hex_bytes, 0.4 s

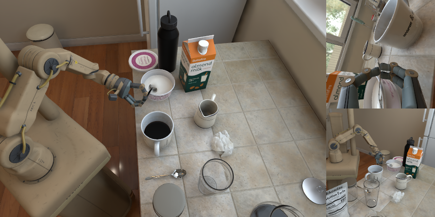R -55 599 425, 89 30 -36, -41 85 -32, 0, tips 0 -7 108, 10 4 109, -10 4 109. Camera 680, 1 84 54, 100 -1 0

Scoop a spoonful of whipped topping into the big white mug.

79B82480E80374F9CFFFF80080080080080C80C8007FE7F2
